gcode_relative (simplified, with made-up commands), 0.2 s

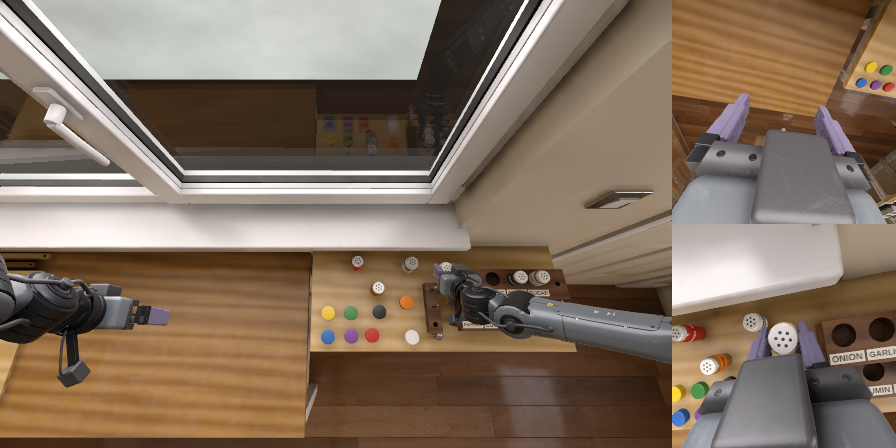R 403 -315 143, 56 0 -83, 0 -100 0, 40. L 253 388 386, 0 0 -100, 0 -100 0, 94. Base. Head 0 69. Camera 216 0 986, 36 0 -93, 0 -100 0

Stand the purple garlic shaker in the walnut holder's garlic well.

T1 G91 G1 X-5.0 Y-55.8 Z5.5 A0.1 B0.1 C0.0 S29.4
